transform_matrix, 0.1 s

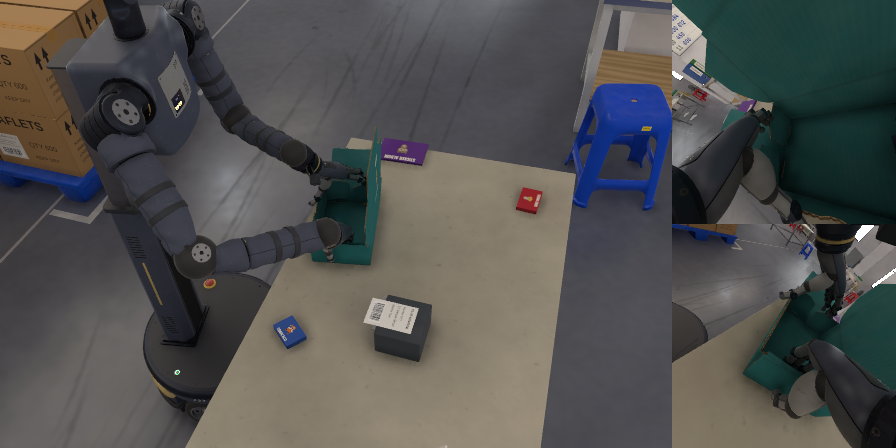R 484 -114 32, 0 2 -100, 2 100 2, 30, tips 15 28 123, 21 72 125, 4 73 125, -12 72 122, -28 72 109. L 477 75 62, 3 0 -100, -85 -52 -3, 96, tips 15 35 107, 19 -131 106, 3 -129 109, -13 -123 111, -29 -119 90. Base. Camera 734 -1204 1264, -15 69 -71, 99 14 -7
right matrix: -1.000 0.017 0.003 0.484 0.017 1.000 0.024 -0.114 -0.003 0.024 -1.000 0.032; gripper: 0.030; thumb: 0.015 0.028 0.123; index: 0.021 0.072 0.125; middle: 0.004 0.073 0.125; ring: -0.012 0.072 0.122; little: -0.028 0.072 0.109
left matrix: 0.518 -0.855 0.033 0.477 -0.855 -0.518 0.004 0.075 0.014 -0.030 -0.999 0.062; gripper: 0.096; thumb: 0.015 0.035 0.107; index: 0.019 -0.131 0.106; middle: 0.003 -0.129 0.109; ring: -0.013 -0.123 0.111; little: -0.029 -0.119 0.090
base: 0.000 0.000 0.000

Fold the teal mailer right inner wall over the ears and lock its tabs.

right matrix: -1.000 0.017 0.001 0.487 0.017 1.000 0.024 -0.115 0.000 0.024 -1.000 0.031; gripper: 0.021; thumb: 0.015 0.034 0.122; index: 0.021 0.066 0.124; middle: 0.004 0.069 0.125; ring: -0.012 0.070 0.121; little: -0.028 0.070 0.109
left matrix: 0.514 -0.857 0.010 0.475 -0.858 -0.514 0.006 0.076 0.000 -0.011 -1.000 0.049; thumb: 0.015 0.031 0.109; index: 0.021 -0.125 0.111; middle: 0.004 -0.129 0.109
